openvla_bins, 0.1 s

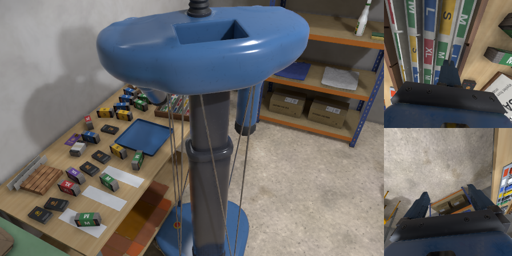R 304 -196 1638, 8 53 84, -74 -54 41, 94. L -127 -216 1789, 3 77 64, -96 -15 23, 2. Base. Camera 1040, -3 -77 -63

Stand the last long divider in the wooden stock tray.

128 128 128 128 128 128 255 128 130 130 128 128 128 0 128 128 128
